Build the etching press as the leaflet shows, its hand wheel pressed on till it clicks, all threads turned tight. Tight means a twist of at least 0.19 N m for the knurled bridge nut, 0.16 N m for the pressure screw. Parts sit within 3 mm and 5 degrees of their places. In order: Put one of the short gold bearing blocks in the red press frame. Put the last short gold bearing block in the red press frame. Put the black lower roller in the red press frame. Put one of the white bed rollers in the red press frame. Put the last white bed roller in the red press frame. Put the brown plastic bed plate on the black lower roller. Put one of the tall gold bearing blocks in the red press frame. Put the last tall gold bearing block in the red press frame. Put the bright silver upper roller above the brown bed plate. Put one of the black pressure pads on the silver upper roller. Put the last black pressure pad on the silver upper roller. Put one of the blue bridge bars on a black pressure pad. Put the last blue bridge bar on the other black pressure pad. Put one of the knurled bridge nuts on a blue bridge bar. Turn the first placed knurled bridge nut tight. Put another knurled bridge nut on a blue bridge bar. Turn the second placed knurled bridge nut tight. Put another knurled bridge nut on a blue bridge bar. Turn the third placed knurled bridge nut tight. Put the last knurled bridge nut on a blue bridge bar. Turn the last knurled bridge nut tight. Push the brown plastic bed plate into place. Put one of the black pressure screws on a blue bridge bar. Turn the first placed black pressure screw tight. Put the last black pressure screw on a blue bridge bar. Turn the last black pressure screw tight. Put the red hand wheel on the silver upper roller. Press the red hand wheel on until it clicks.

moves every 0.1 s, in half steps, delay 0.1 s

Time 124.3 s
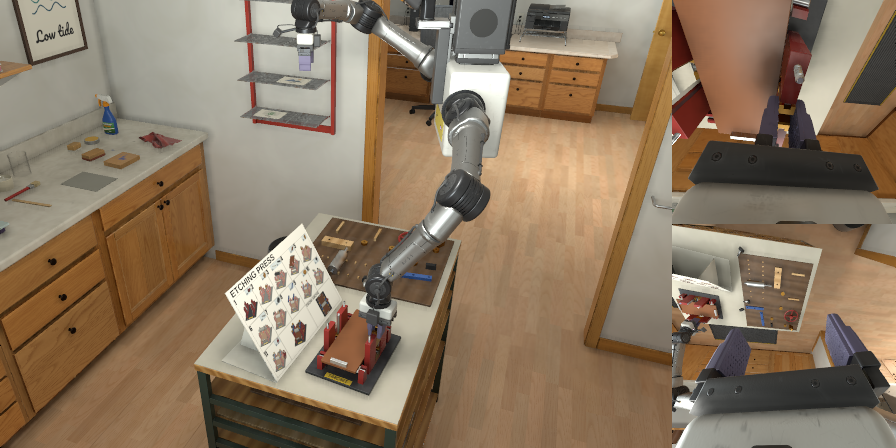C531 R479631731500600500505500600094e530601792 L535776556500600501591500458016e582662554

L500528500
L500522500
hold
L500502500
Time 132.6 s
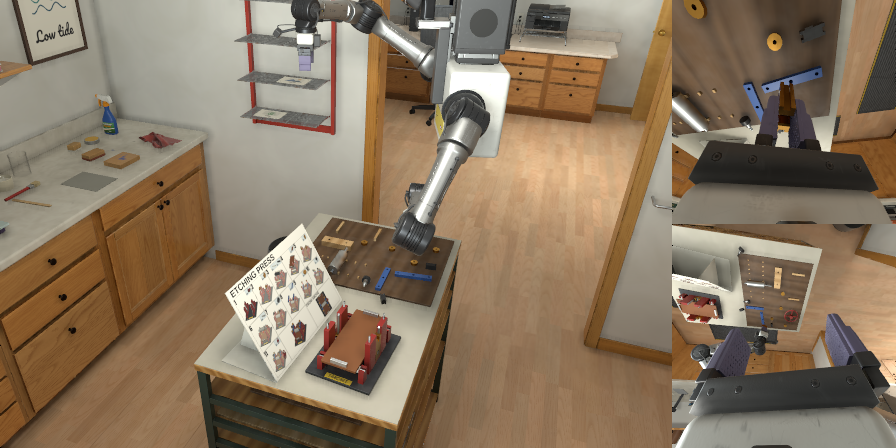C531 R479631730500600500505500600094e530600792 L574766667501600500575500434016e560711589

L436474407499492502500
L436476407500492500500
L436478407500492500500
L434480406500492500500
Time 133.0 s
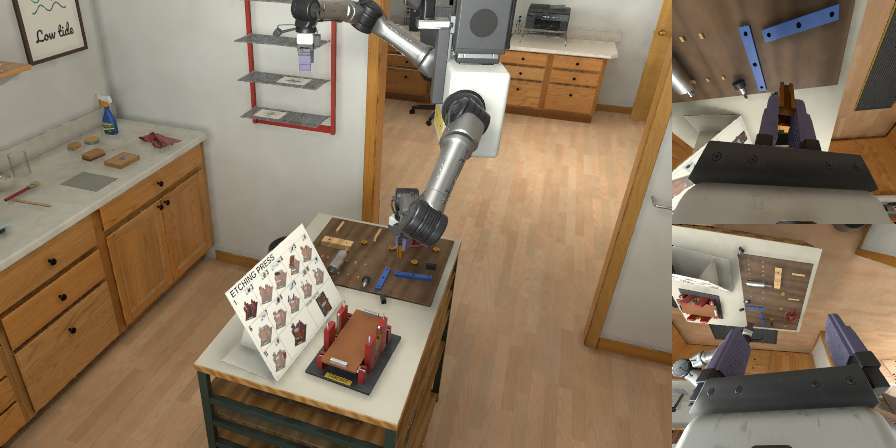C531 R478631730500600500505500600094e530600792 L560761647500600500579500439016e563692571

L434482406500492500500
L432482406499492502500
L434486406497492501500
L434488404497492501500
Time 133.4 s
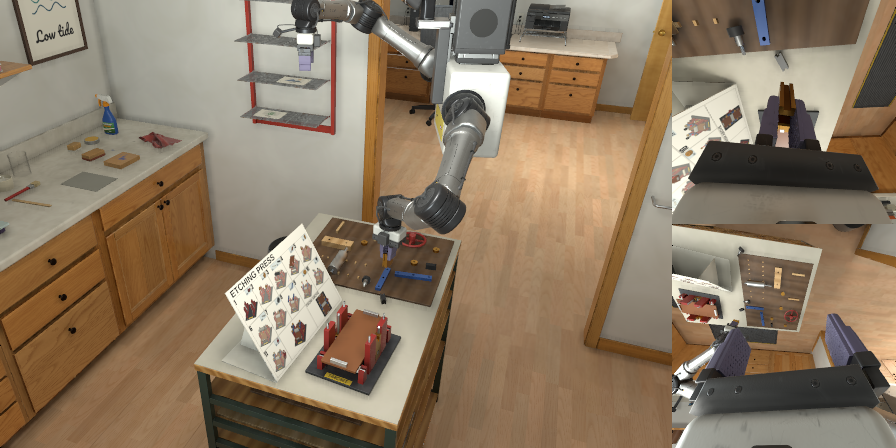C531 R479631730500600500505500600094e530600792 L546757627500600500583500444016e570675560

L434488404500492500500
L432490404500492500500
L434494406500492500500
L434494406499492502500
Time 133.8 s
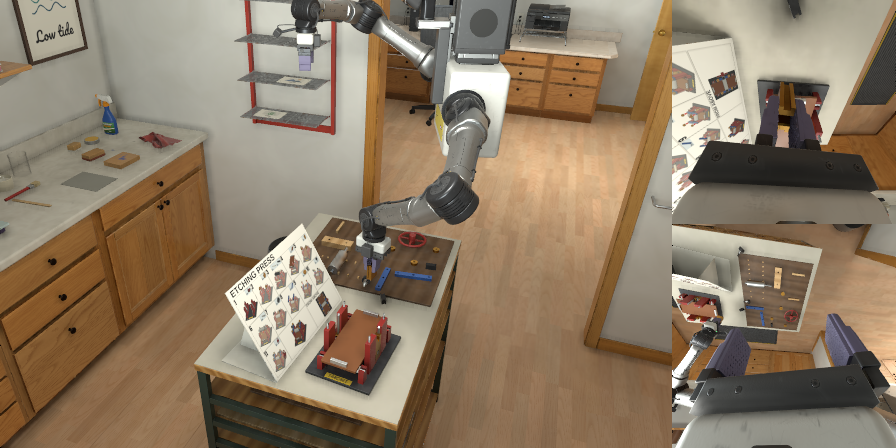C531 R479631730500600500505500600094e530600792 L532755607500600500586500449016e576665555

L434496404497492501500
L432498406499492502500
L432500406500492500500e484492503
L436502407498492499500e476498506
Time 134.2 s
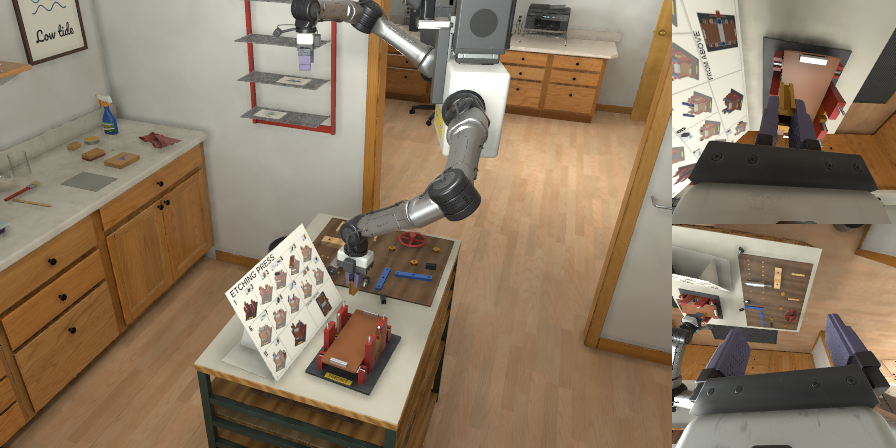C531 R479631731500600500505500600094e530600792 L518755587500600501589500454016e577662555

L440512417497492501500e478512509
L456526433e474522512
L476532462500498500500
L490528486
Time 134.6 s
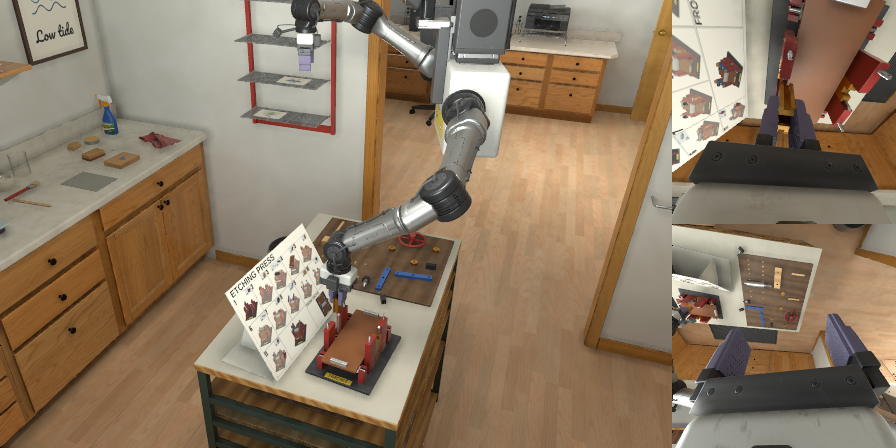C531 R479631730500600500505500600094e530600792 L507759570500600500591500458016e572664557

L500518500
hold
hold
hold
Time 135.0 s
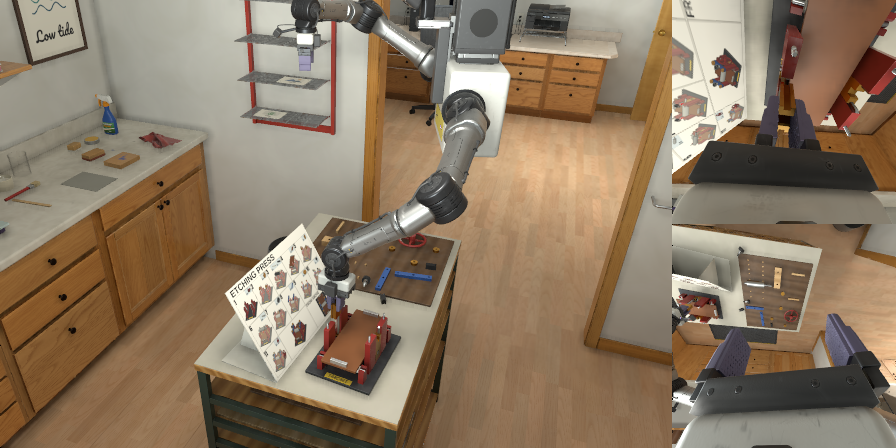C531 R479631730500600500505500600094e530600792 L506762570500600500591500458016e570666558

L499502502
L499506502501500498500
L499508502
L500510500
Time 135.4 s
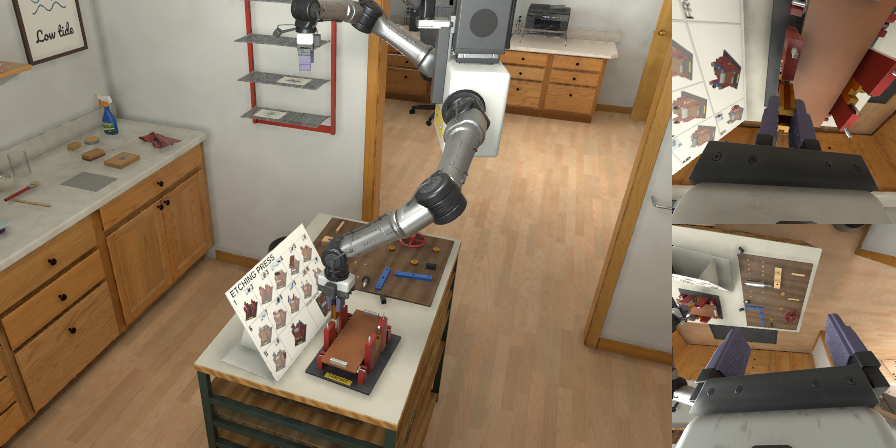C531 R479631731500600500505500600094e530600792 L506763570501600500591500458016e570667558

L502510501
L502508501
hold
L500502500
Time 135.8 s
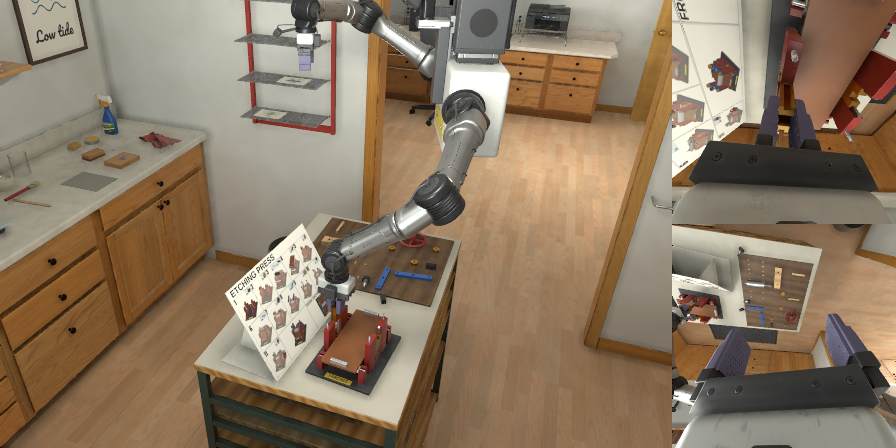C531 R479631730500600500505500600094e530600792 L506765570501600500591499458016e569668558

hold
hold
L499512502
L499524502
L501530503
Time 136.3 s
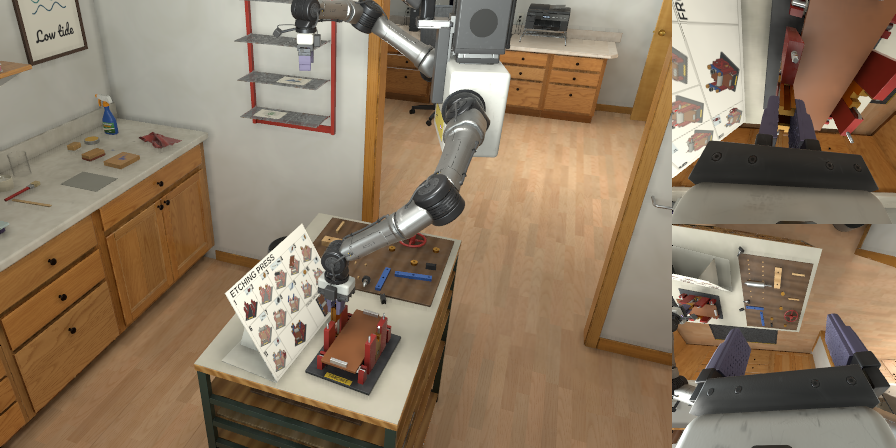C531 R479631730500600500505500600094e530600792 L506766570501600500591500458016e568668559

L501528503503500499500
L501524503
L501516503
L501508503
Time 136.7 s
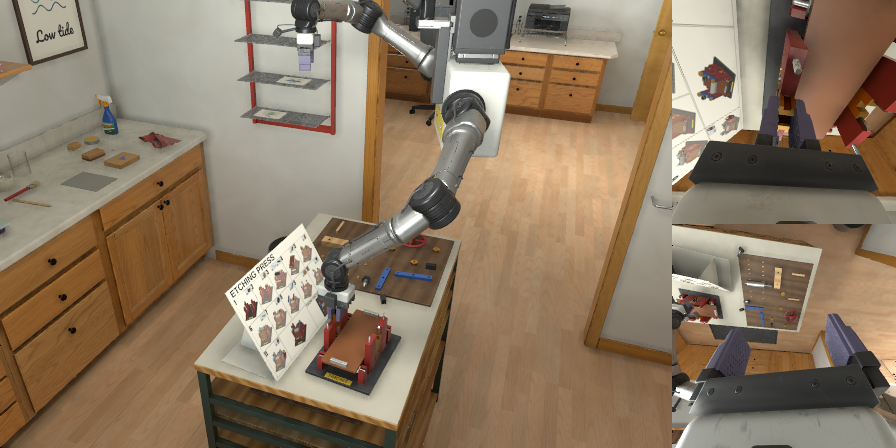C531 R478631730500600500505500600094e530600792 L506772570501600501591500458016e567672560

hold
hold
hold
L499512502
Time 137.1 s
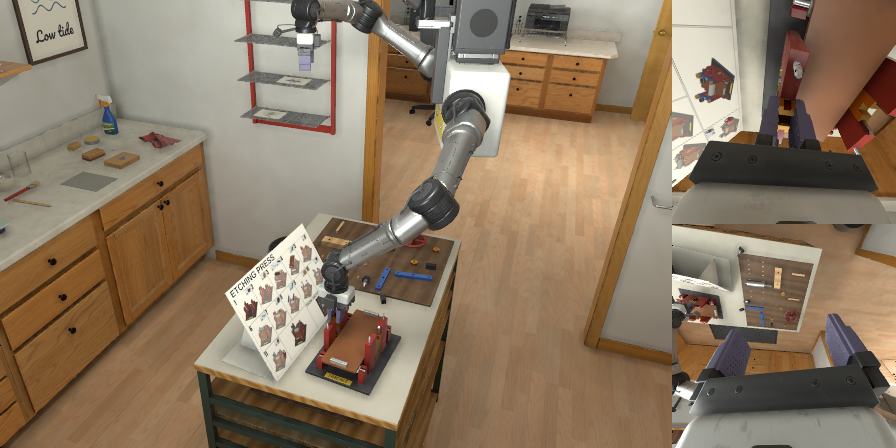C531 R478631730500600500505500600094e530600792 L506773570501600501591500458016e566672561

L497526501
L497534501
L497532501
L499528502
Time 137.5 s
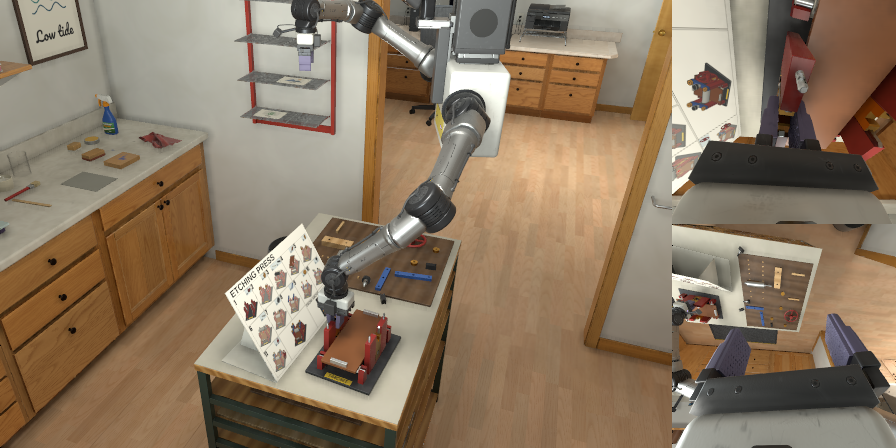C531 R479631730500600500505500600094e530600792 L506779570501600501591499458016e565676563

L499522502
L499512502
hold
hold
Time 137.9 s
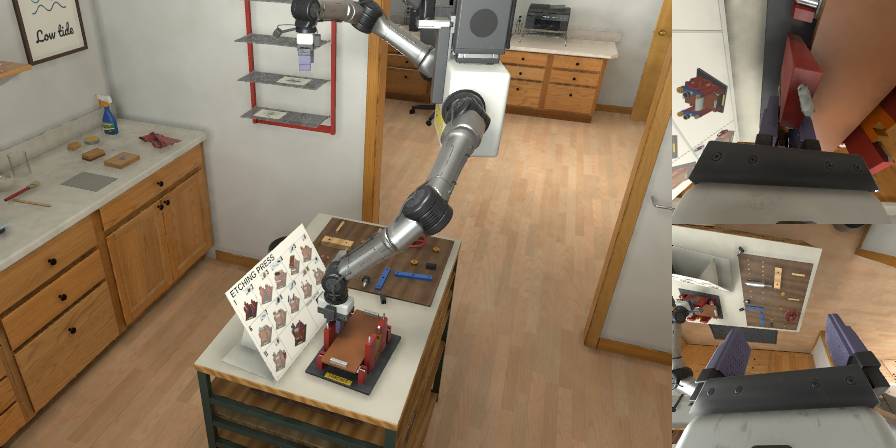C531 R479631730500600500505500600094e530600792 L506782570501600501591499458016e563679564

L499502502500500500510
hold
hold
hold
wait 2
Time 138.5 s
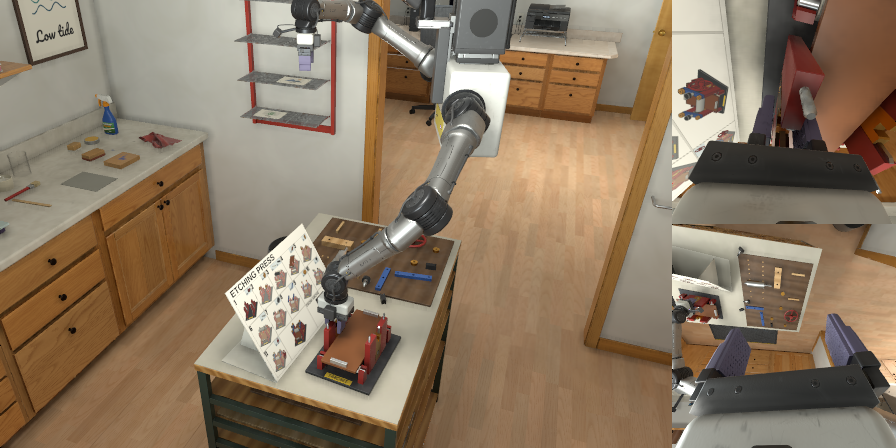C531 R479631731500600500505500600094e530600792 L506783570501600501591500458026e563679564

hold
hold
L501480498
L500458500500500500534
L503434510
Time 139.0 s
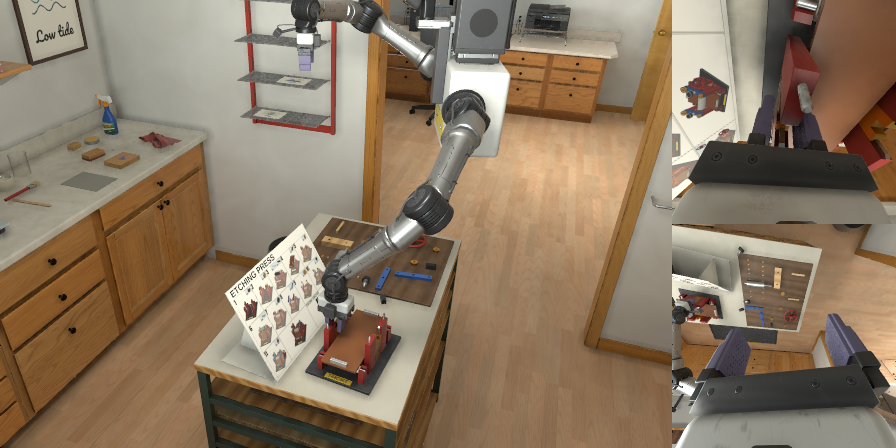C531 R479631731500600500505500600094e530600792 L506780570501600501591499458026e564678564

L511426529500498500500
L523450559e519464481
L532484588500498500500e502486494
L536508606
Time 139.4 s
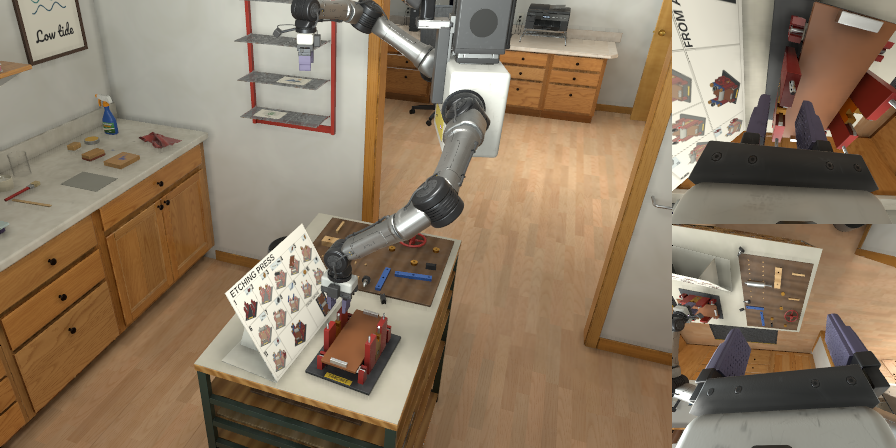C531 R478631730500600500505500600094e530600792 L509768579501600500591500459039e568670559

L534514606501498498500
L533516605501498498500
L527516607502498501500
L523518608502498501500
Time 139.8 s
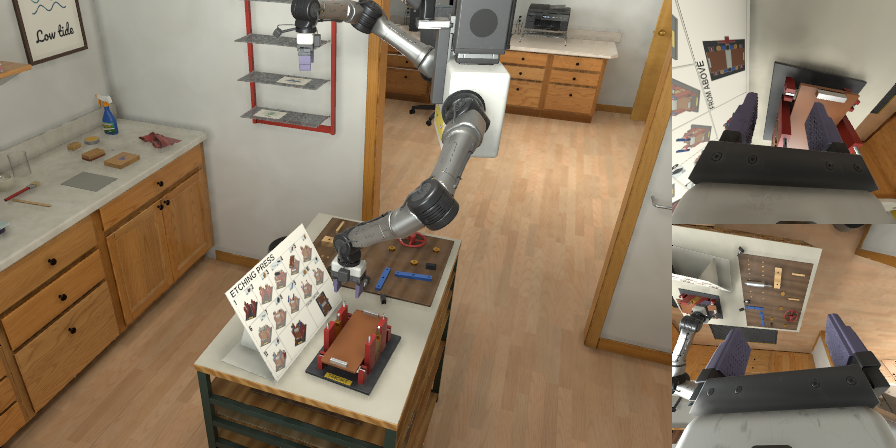C531 R479631730500600500505500600094e530600792 L516771601501600500592499460060e566673561

L517516608500496500500
L508516609
L501516609500498500500
L495516609500498500500e448546556
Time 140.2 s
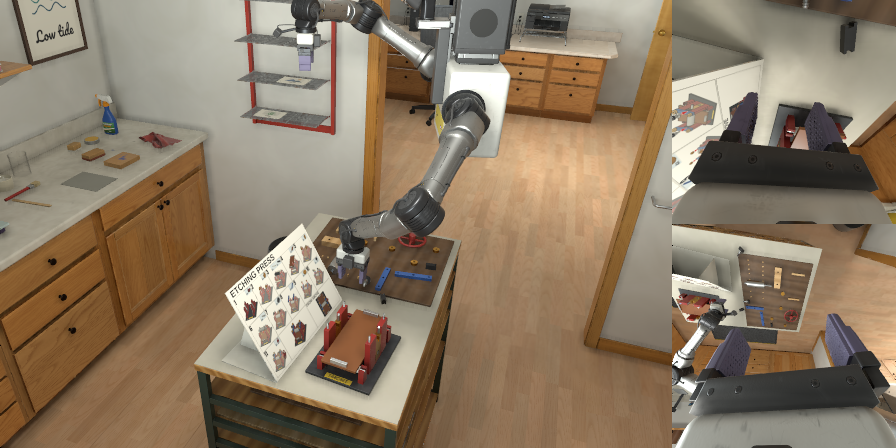C531 R479631730500600500505500600094e530600792 L519774624500600500593500462060e559682568

L491516609500498500500e446544563
L482514608500498500500
L478514609500498500500
L473516605500498500500
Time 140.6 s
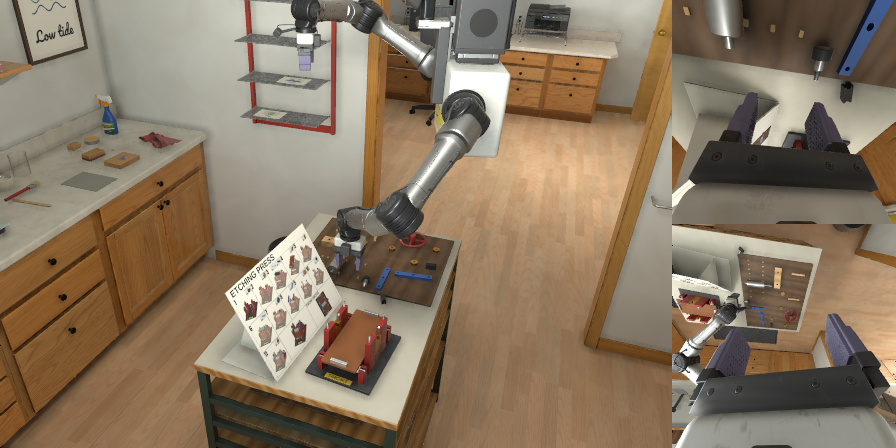C531 R479631730500600500505500600094e530600792 L516778648500600500593500464060e548691581

L469516604500498500500
L468518601
L470522596502498501500
L478530567
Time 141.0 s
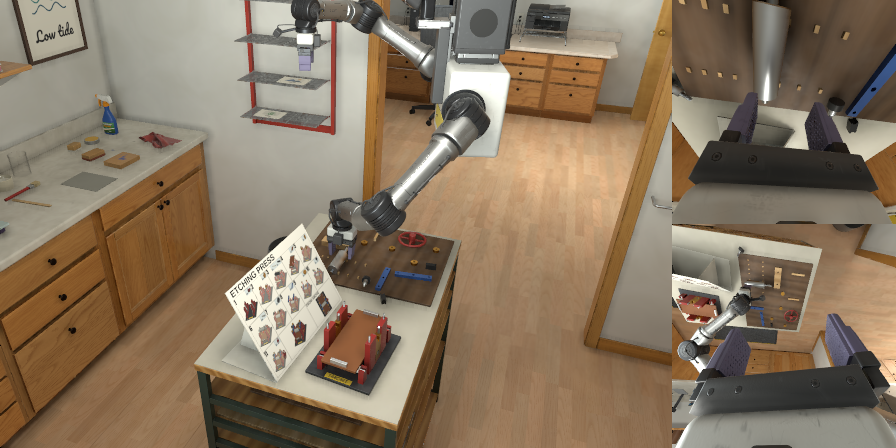C531 R478631730500600500505500600094e530600792 L510782670501600500594499465060e539700599

L487532536499498502500
L496522511
hold
hold
